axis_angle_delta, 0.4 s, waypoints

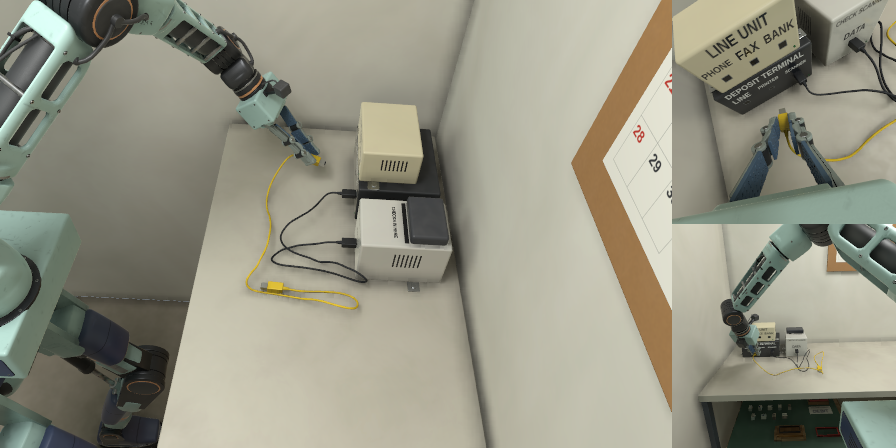R 507 418 944, 63 -11 -77, -26 -96 -8, 17. Base. Camera 515 -447 1720, 5 65 -76, 100 0 7

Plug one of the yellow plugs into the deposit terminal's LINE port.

position: 3.4 5.3 -2.8; rotation: -0.33 -0.53 0.78 17.1; gripper: 0.0
base: 0.0 0.0 0.0
